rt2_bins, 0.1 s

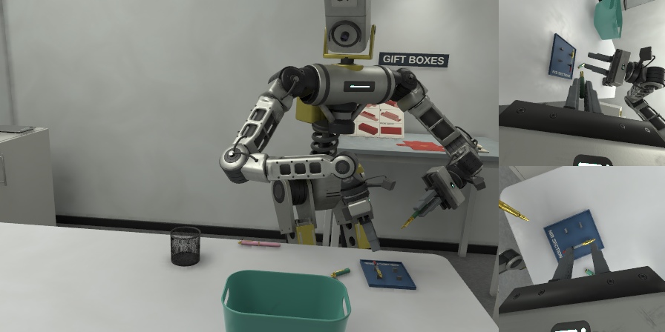R 433 -172 87, 35 27 -90, 77 -63 11, 32. L 416 -10 149, 10 -86 -50, -35 -50 79, 10. Base. Camera 1198 -893 528, -87 42 -25, 43 90 3

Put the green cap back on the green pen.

0 127 121 127 132 137 105 181 128 128 128 128 128 128 242 128 128 128
